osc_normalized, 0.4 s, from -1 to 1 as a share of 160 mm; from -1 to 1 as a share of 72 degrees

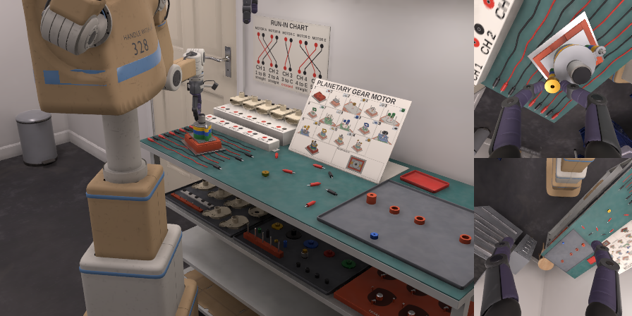R 385 -140 639, 0 0 -100, 0 100 0, 126, tips 0 -74 146, 0 74 147. L 80 641 121, -1 0 -100, 1 -100 0, 22, tips 0 19 146, 0 -20 146. Base. Camera 520 -1330 809, -13 91 -40, 99 14 -1

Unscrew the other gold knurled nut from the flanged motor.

[-0.002, -0.001, 0.001, 0.000, 0.000, 0.000, -1.00, 0.000, 0.000, 0.000, 0.000, 0.000, 0.000, -0.002, 0.000, 0.002, -0.001, 0.002, -0.540, 0.56, 0.000, 0.015, 0.001, 0.000, -0.015, 0.002, 0.000, 0.000, 0.000]
